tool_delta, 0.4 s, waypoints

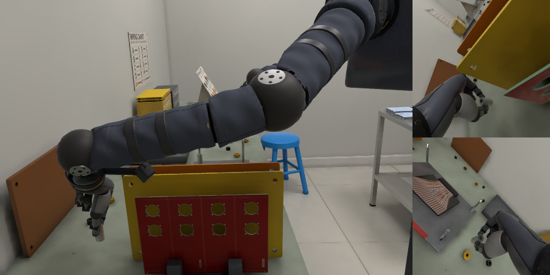R 72 348 1178, 0 100 0, -99 0 -16, 4, tips 15 33 124, 16 60 125, 7 44 71, -10 40 63, -21 39 57. L -238 356 598, -22 97 -1, 5 0 -100, 4, tips 15 -32 124, 16 -58 125, 7 -43 70, -10 -40 63, -21 -40 56. Base. Camera 448, -1 29 96, 100 5 0

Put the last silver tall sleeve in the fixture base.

R557463444500500500496t501511497i502488496m500500496r500500496l501501497 L485420453504501521496t501489497i502511496m500500496r500499496l500500497 B500500500
